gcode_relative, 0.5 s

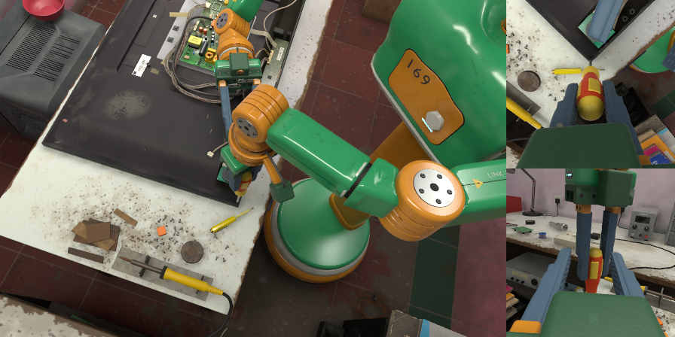R 359 -111 198, 34 94 1, 94 -34 -2, 42. L 390 -49 151, 0 -1 -100, -99 -12 0, 25. Camera 546 141 771, -27 -30 -92, -88 45 11

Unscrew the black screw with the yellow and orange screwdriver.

T1 G91 G1 X-0.9 Y0.2 Z0.4
T2 G91 G1 X-0.1 Y0.2 Z6.9 A-0.1 B-0.4 C-35.7 S0.0
